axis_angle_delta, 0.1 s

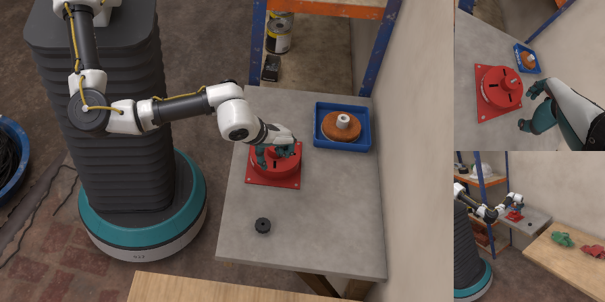R 472 -465 972, 15 -13 -98, 81 59 5, 53, tips 15 13 124, 24 80 125, 7 81 125, -10 40 65, -22 39 59. Base. Camera 319 -1198 1884, 3 64 -77, 100 -3 1

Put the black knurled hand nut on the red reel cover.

position: -1.2 -5.4 -1.7; rotation: 0.60 0.47 -0.65 6.2; gripper: 5.2; thumb: 0.0 -0.1 0.0; index: 0.0 0.0 0.0; middle: 0.0 0.0 0.0; ring: 0.0 0.0 0.1; little: 0.0 0.0 0.0
base: 0.0 0.0 0.0
